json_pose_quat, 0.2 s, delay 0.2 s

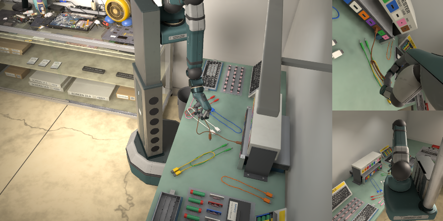R 22 -510 141, -34 -15 -93, 39 -92 0, 0, tips 18 40 105, 20 49 107, 7 45 63. Base. Camera -495 -1496 1255, 24 68 -69, 95 -33 0
{"arm": {"position": [0.022, -0.510, 0.141], "rotation": [0.039, 0.963, 0.193, -0.186], "gripper": 0.000, "thumb": [0.018, 0.040, 0.105], "index": [0.020, 0.049, 0.107], "middle": [0.007, 0.045, 0.063]}, "base": [0.000, 0.000, 0.000]}

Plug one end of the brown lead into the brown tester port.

{"arm": {"position": [0.030, -0.485, 0.144], "rotation": [0.051, 0.948, 0.230, -0.214], "thumb": [0.022, 0.062, 0.089], "index": [0.025, 0.029, 0.089], "middle": [0.007, 0.044, 0.063]}}
